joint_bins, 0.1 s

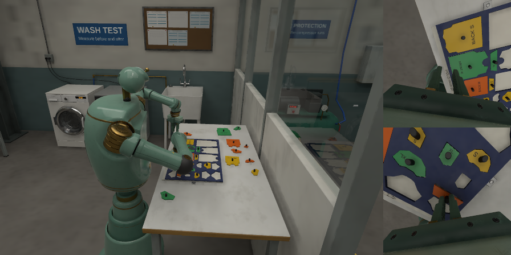R joints 69 4 -93 102 99 -111 -86, 316 56 33, 0 0 -100, 66 -75 0, 11. L joints 82 100 -90 128 111 -94 -68, 291 447 125, 0 1 -100, 82 -57 -1, 26. Torso joints 367. Base. Camera 314 -1167 827, 6 92 -39, 100 -6 1

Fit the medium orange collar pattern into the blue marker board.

127 128 128 127 127 128 127 0 128 128 128 128 128 128 128 61 128 128 128 128
